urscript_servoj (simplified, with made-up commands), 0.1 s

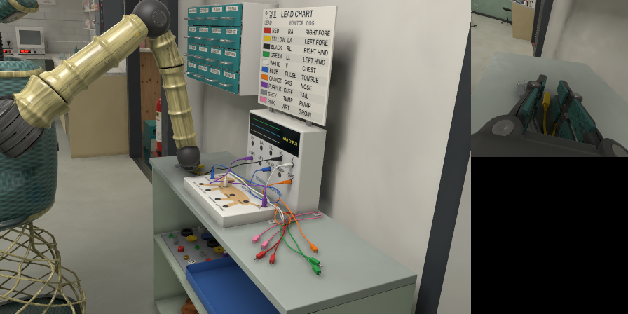R joints 130 -7 6 118 -61 62 -168, 713 62 799, 39 84 -38, 91 -42 1, 23. Torso joints 494. Base. Camera 55 -1498 1328, 47 84 -29, 88 -48 4
servoj([2.2760, -0.1305, 0.0998, 2.0530, -1.0620, 1.0759, -2.9406])
rq_move(203)
set_torso([0.494])
set_base([0.000, 0.000, 0.0000])

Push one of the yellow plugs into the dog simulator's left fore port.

servoj([2.2654, -0.1318, 0.0978, 2.0489, -1.0591, 1.0796, -2.9465])
set_base([0.000, 0.000, -0.0003])
